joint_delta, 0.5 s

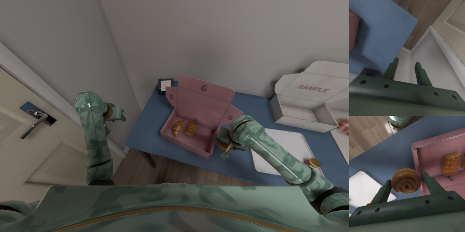R joints 10 40 -34 134 79 -138 129, 316 -237 136, 18 -10 -98, 46 89 0, 81. L joints 13 -1 8 119 54 -140 48, 431 281 165, 34 1 -94, -3 100 0, 44. Torso joints 427. Base. Head 0 55. Camera 110 0 654, 57 0 -82, 0 -100 0

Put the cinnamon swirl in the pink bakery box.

R662344356369544397631499 L501497501503501495502500 B500500500 E500500
